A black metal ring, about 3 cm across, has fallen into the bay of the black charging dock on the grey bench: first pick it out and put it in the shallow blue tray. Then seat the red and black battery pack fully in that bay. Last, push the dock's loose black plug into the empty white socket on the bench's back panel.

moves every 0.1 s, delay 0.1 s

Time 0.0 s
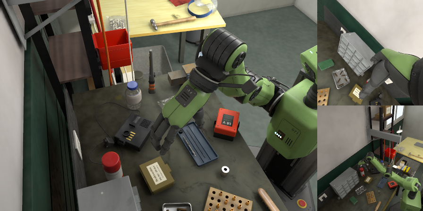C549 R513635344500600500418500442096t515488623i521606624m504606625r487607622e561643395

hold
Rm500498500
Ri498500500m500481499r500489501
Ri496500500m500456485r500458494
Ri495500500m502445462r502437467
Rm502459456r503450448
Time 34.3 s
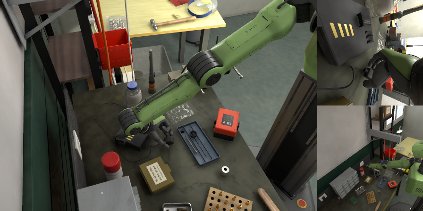C549 R508719399559577474519519596048t515515624i523579625m506578625r490542560e536643411

Rr500499504
Rr500499503
hold
hold
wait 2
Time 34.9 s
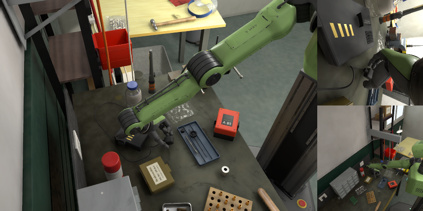C549 R508719399559577474519519596049t515514624i523579625m506579625r490540566e536643411

hold
R498494501499499498500t500494500i500506500m500506500
R496487502497497497500t500486500i500514500m500514500
R492480501494495496500t500478500i500522500m500521500
R489476499492493496500t500481499i500518500m500521500
R480472494487488499500t500487498
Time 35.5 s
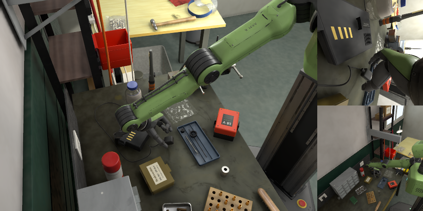C549 R507715399563573473516522596077t515501625i523594626m506593626r490540566e534639412

R473473489483483503500i500505499
R471477485481480507500
R474484484482478509500
R478490484483476511500
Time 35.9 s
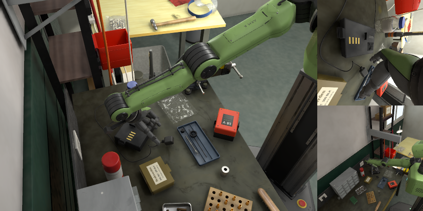C549 R497704395566569471494543590096t515488623i523605625m506606625r490540566e532636413

R483492484485475513500
R489494485486476515500
R495494487488476516500
R501493489489476517500
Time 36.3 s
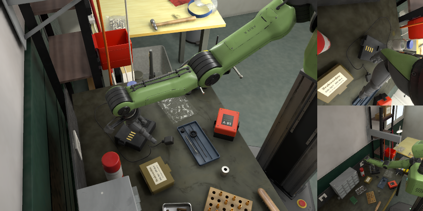C549 R489700390562575478456557570096t515488623i524606624m506606625r490540566e538648415

R507492490490476518500
R513491492490477519500
R518490495491477519500
R524491498492477520500
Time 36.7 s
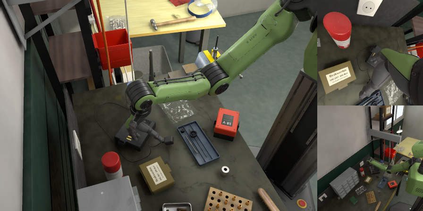C549 R491698386548587485423549540096t515488623i524606624m506606625r490540566e549663421

R530492501493478520500
R535494506494478520500
R538495510495478521500
R540497514497478522500
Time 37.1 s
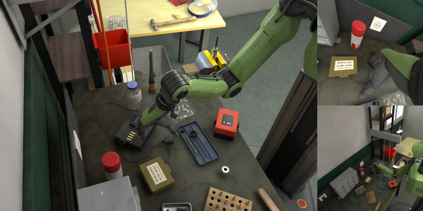C549 R502695388525596489404525508096t515488623i524606624m506606625r490540566e565678432

R542499517498478522500
R542501520499479522500
R542501522500479522500
R541501524502478522500
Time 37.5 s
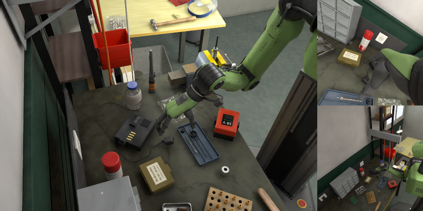C549 R518695395496599489403493476096t515488623i524606624m506606625r490540566e589686451

R540501526503478521500
R538501525504477520500
R535500522504475518500
R532500519505473515500
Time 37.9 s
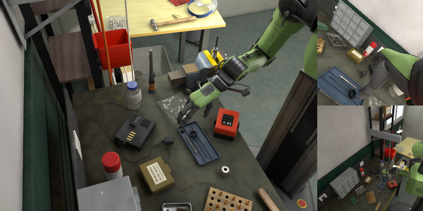C549 R533694405469594488422468446096t515488623i524606624m506606625r490540566e609678481

R529500515505472512500
R526500512506471509500
R523500509506470507500
R520500506507469505500
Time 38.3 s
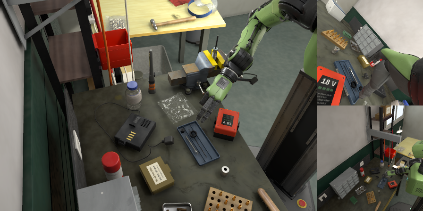C549 R545694412459589480457462419096t515488623i524606624m506606625r490540566e606656508

R518499504507470504500
R517499503507470503500
R516498502507470503500
R514498502508470502500
